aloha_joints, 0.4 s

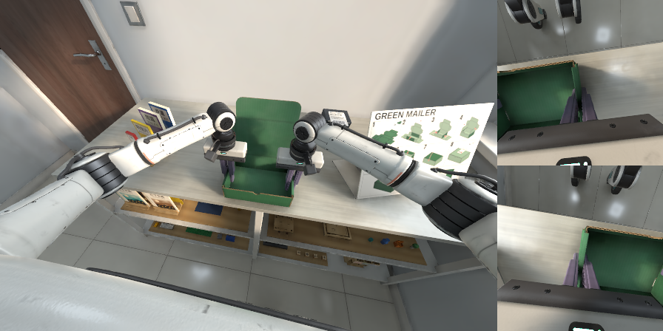R joints 68 17 -76 77 68 -92 56, 507 -67 808, -1 0 -100, -3 100 0, 9. L joints 59 28 -62 86 62 -99 51, 502 158 813, -1 0 -100, -3 100 0, 9. Torso joints 348. Base. Head 11 49. Camera 147 15 1314, 64 13 -75, 19 -98 0
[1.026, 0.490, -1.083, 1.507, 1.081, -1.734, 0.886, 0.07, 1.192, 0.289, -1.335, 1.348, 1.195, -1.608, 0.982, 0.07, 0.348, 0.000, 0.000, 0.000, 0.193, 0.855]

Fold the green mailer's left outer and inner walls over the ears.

[1.026, 0.443, -1.096, 1.403, 1.054, -1.681, 0.833, 0.05, 1.197, 0.269, -1.356, 1.258, 1.194, -1.562, 0.927, 0.05, 0.349, 0.000, 0.000, 0.000, 0.193, 0.854]
